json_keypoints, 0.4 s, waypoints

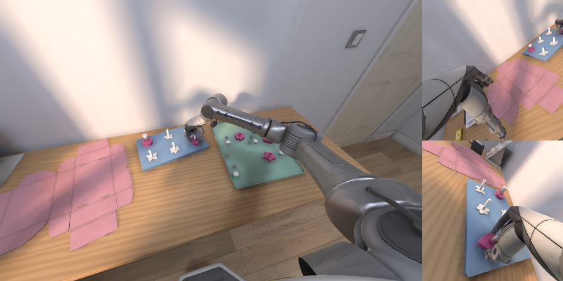R 707 -86 37, -2 -1 -100, 36 93 -1, 22, tips 14 23 134, 17 74 135, 7 48 68, -11 46 60. L 380 500 325, 0 0 -100, -100 0 0, 104, tips 9 10 133, 25 -112 135, 7 -113 135, -11 -113 131. Base. Head -15 44. Camera 133 -19 596, 69 -18 -70, -26 -97 0
{"right": {"points": [709.4, -85.7, 157.3, 699.7, -106.1, 37.6, 714.7, -66.9, 37.1], "thumb": [14.0, 22.8, 134.0], "index": [16.8, 73.6, 135.3], "middle": [6.9, 48.5, 67.6], "ring": [-10.7, 46.3, 59.9]}, "left": {"points": [380.6, 500.7, 444.9, 318.5, 500.4, 325.0, 442.2, 500.4, 324.8], "thumb": [8.8, 9.9, 133.1], "index": [24.9, -112.4, 134.9], "middle": [6.5, -112.6, 135.3], "ring": [-11.4, -113.3, 131.3]}, "base": [0.0, 0.0, 0.000], "head": [-0.259, 0.774]}

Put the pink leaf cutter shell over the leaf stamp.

{"right": {"points": [708.8, -85.5, 155.0, 701.6, -99.3, 35.2, 711.7, -73.1, 34.9], "thumb": [14.0, 23.6, 134.0], "index": [16.8, 72.4, 135.2], "middle": [6.9, 48.2, 67.8], "ring": [-10.7, 45.5, 60.5]}, "left": {"points": [380.4, 500.4, 445.0, 318.4, 500.3, 325.0, 442.1, 500.3, 324.9]}, "base": [-0.1, 0.1, 0.000]}
